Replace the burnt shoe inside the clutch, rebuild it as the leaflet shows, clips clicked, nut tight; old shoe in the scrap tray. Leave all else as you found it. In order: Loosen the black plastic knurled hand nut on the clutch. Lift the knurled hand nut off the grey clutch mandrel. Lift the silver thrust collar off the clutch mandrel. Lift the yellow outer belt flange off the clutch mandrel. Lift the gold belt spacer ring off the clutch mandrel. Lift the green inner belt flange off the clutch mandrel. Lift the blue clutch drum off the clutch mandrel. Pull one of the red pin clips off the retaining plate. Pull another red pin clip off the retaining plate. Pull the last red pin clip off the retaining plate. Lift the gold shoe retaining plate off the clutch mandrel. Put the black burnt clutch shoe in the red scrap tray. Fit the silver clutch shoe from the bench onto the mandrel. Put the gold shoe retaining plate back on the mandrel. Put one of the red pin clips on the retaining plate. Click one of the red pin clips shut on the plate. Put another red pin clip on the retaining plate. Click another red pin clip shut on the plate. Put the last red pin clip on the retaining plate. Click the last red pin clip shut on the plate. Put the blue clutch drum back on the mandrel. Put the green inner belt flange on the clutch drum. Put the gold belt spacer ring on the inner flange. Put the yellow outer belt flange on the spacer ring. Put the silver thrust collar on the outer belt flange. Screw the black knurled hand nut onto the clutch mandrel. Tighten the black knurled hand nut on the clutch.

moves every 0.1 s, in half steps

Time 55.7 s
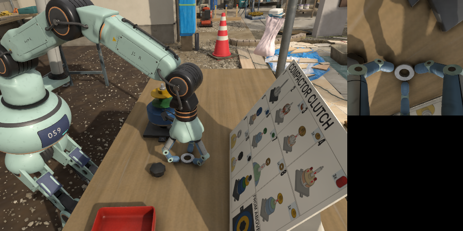C532 R502624375500600500597500524048t500466633i526515632m473515632e431526410

R500440500500504500500t500501500i502501501m499501501
R500420500500506500500
R500404500500508500500i501501501m499501501
R498396503500510500500t500501500
R496392509500512500500i501500501
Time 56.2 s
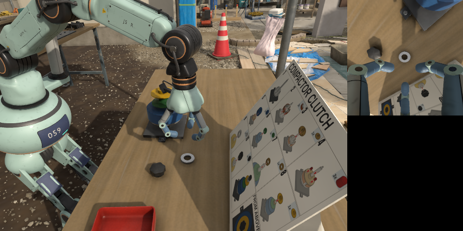C532 R502599376500600500599500516049t500467633i527516632m472516633e426516412

R493398522500516500500
R486402534500518500500
R478416553502518501500
R471434575502520501500
R465460590502520501500
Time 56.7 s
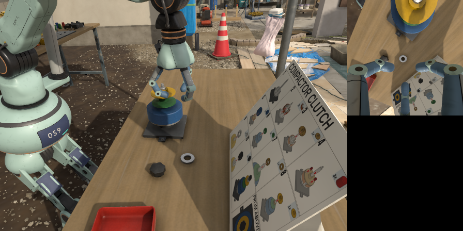C532 R496577390500600500600500499049t500467633i528516633m472516633e418499420

R461484597500520500500
R460496601500520500500
R460500601502518501500
R465512590502516501500
R472532573502514501500
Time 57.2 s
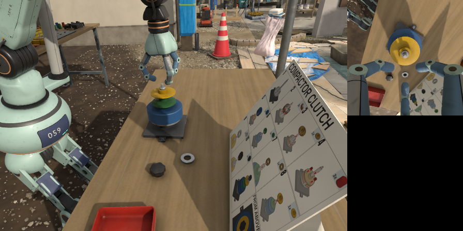C532 R486578415501600499598499482049t500467633i528516633m472516633e406485433

R481548550502510501500
R493556522
R498552503
R501536498
R500522500
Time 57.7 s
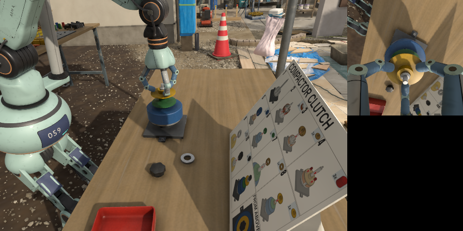C532 R484590420500600500598500479049t500467633i528516633m472516633e408486434

hold
hold
hold
Rt500512500i489494500m510494500
hold
Ri494496500
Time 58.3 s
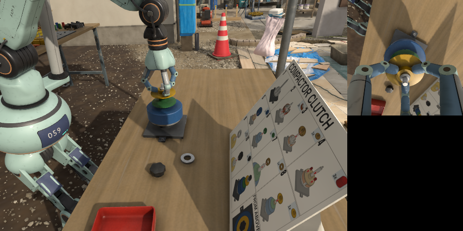C532 R484590420500600500598500479031t500477633i520511633m480513633e408486434

Rt500501500i496498500m504497500
Rt500501499i497498498m503497498
Rt500504497i492496495m507495495
Rt500508495i489494493m510493493
Rt500507496
R498494499i491495495
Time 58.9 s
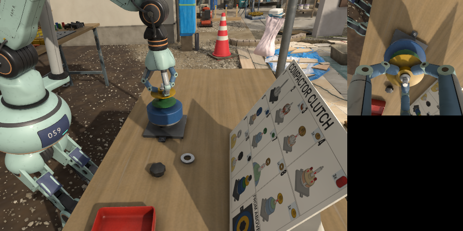C532 R484590420500600500598500479028t500478631i518511632m481512632e409487434

R499480497
R501460498
R500442500
R492438483500504500500
R483442454500510500500
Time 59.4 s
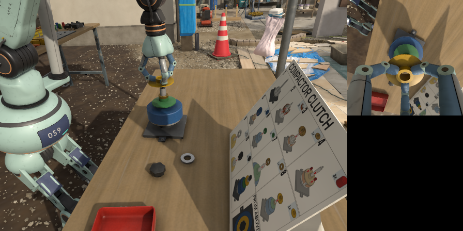C532 R483578417500600500597500477028t500478632i519511632m481511632e405484434

R475462427500516500500
R470482409500522500500
R467496403500524500500
R465500399499524502500
R465502402499522502500
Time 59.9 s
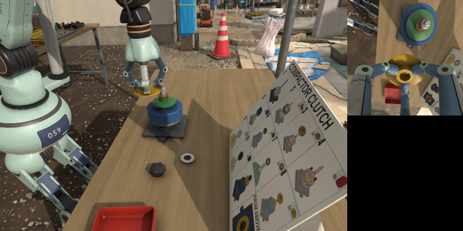C532 R475575392500600500591500458028t500478632i518511632m481511632e400482427

R465506402500522500500
R465512402500524500500
R466518404497526501500
R468530408497528501500
R470544412500528500500
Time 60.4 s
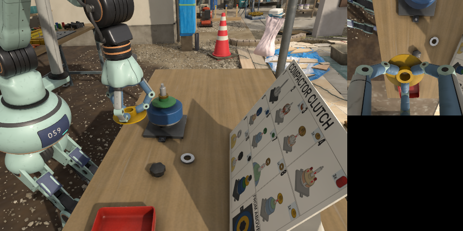C532 R466581366500600500578500437028t500478632i518511632m481511632e401486417

R473560422500526500500i491494494m509495495
R477574434497524501500
R485584454497522501500
R492592473498520499500
R496592488498516499500
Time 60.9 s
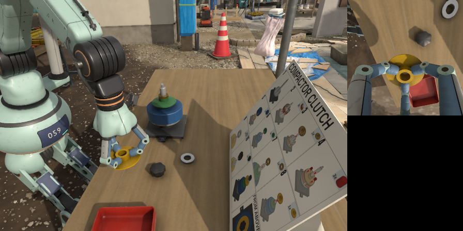C532 R461603353500600500563500422028t500478632i519510632m481511632e406496405

R498588496500512500500
R500580500500510500500
R501568503498510499500
R501550503498508499500
R499536502
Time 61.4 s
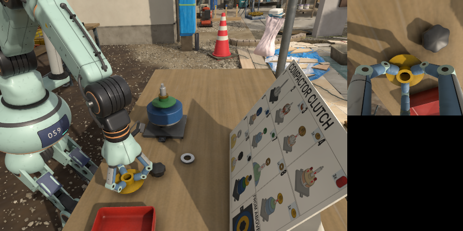C532 R461622353500600500556500417028t500478632i519510632m481511632e411505400

R500520500
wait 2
R500502500t500505497i494495496m507495496
Rt500502499i498498499m502498499
Rt500499500i501501500m499501500
Rt500497500i502502500m497502500
Rt500495500i504503500m496503500
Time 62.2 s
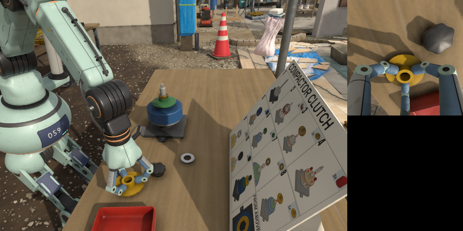C532 R461624353500600500556500417031t500476631i520511632m479512632e412506400

Rt500491502i508505501m492504501
Rt500490502i509505501m492504501
Rt500492502i508505501m492504501
R499500502t500494501i506504501
R499490502
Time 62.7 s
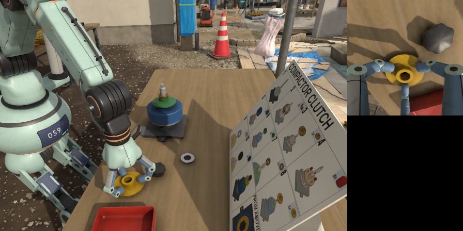C532 R461623353500600500556500417052t500466632i529517632m470517632e412506400

R500474500i502501501m500500501
R501450498500498500500t500502500i498499500m503498500
R500432500500494500500t500504500i497498500
R499416502500490500500i497498500
R499402504500486500500
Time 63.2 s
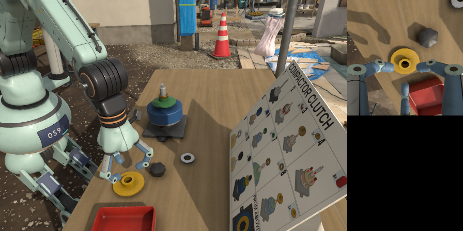C532 R461609353500600500560499420049t500468633i529517633m472516632e407499404

R504398515502482501500
R511402529502480501500
R518412548500478500500
R522424568500476500500
R529440582501474503500
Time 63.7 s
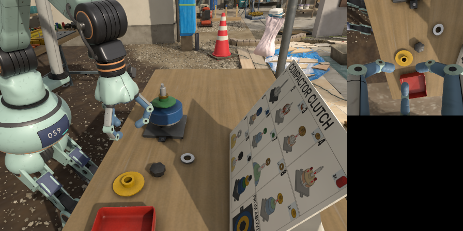C532 R465584363501600500574499433048t500468633i528516633m472516632e401488414

R531456589501474503500
R534472596500476500500
R534480600501478498500
R535488601503478499500
R535494601502478501500
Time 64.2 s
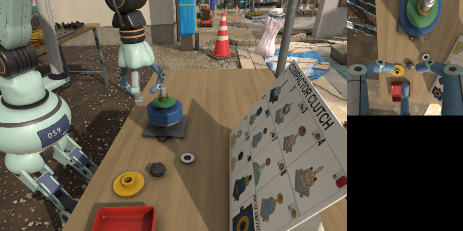C532 R474576389500600500587500451048t500468633i528516633m472516632e400483425

R536500600502478501500
R535502601500478500500
R535506598501480498500
R532516592503480499500
R522542563502486501500
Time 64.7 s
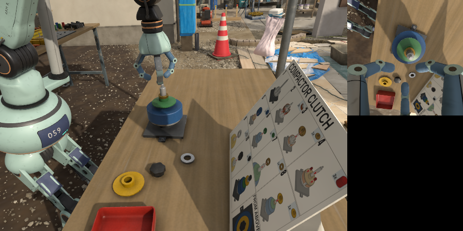C532 R483577416500600500595500470048t500468633i528516633m472516632e404483434

R513568528500494500500
R504570508501498498500
R500558500
R498542499
R500528500
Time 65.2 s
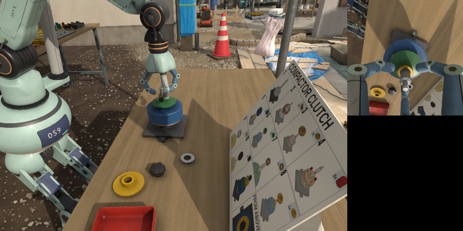C532 R484593420500600500596500472048t500468633i528516633m472516632e410487434

R500514500
hold
hold
Rt500504500i495497500m505497500
Rt500510500i490494500m510494500
